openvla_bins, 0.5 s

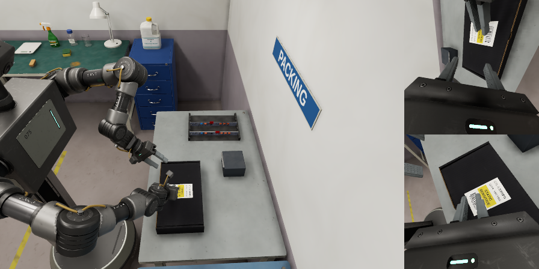R -143 237 1119, 14 0 99, 98 16 -13, 19. L -190 130 1123, 69 56 46, -72 42 56, 60. Base. Camera 1086, 2 -70 -71

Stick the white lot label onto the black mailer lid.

124 103 65 128 129 128 138 127 89 116 128 128 128 138 128 128 128
